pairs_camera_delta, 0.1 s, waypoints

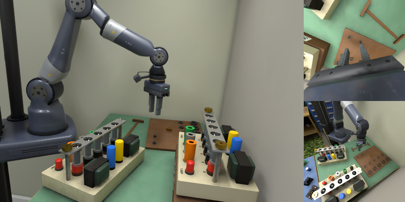R 12 40 936, -7 96 28, -61 -26 75, 33. Base. Camera 1255, 7 -96 -29

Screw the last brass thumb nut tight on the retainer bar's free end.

position x=+55 y=+5 z=+87 rotation rx=+1.8 ry=-20.1 rz=-6.2 | base forward=+0 left=+0 turn_left=+0.0
